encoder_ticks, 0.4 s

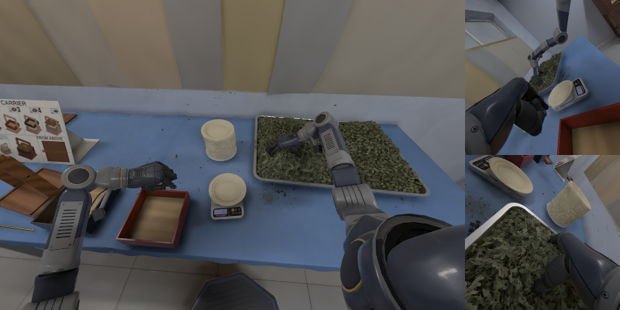R joints 44 57 -37 47 67 -89 -84, 578 -360 806, 6 -3 -100, 39 92 0, 95, tips 15 -8 124, 21 102 125, 4 102 125, -12 102 122, -28 102 104. L joints 56 38 -56 92 96 -86 -73, 452 118 899, 15 -49 -86, 1 87 -49, 0, tips 21 -44 80, 17 -47 124, 6 -43 75, -10 -40 66, -22 -38 60. Torso joints 522. Base. Head -12 47. Camera 111 -17 1383, 67 -14 -73, -21 -98 0
2547,2695,1622,2580,2815,1041,1088,95,15,-8,124,21,102,125,4,102,125,-12,102,122,-28,102,104,2683,2476,1413,3093,3145,1070,1215,0,21,-44,80,17,-47,124,6,-43,75,-10,-40,66,-22,-38,60,522,0,0,2048,1912,2582

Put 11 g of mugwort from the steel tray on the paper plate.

2546,2693,1622,2577,2813,1045,1084,95,15,-8,124,21,101,125,4,102,125,-12,102,122,-28,102,104,2683,2476,1413,3093,3145,1070,1215,0,22,-44,80,17,-47,125,6,-43,74,-10,-40,66,-22,-38,60,522,0,0,2048,1912,2582
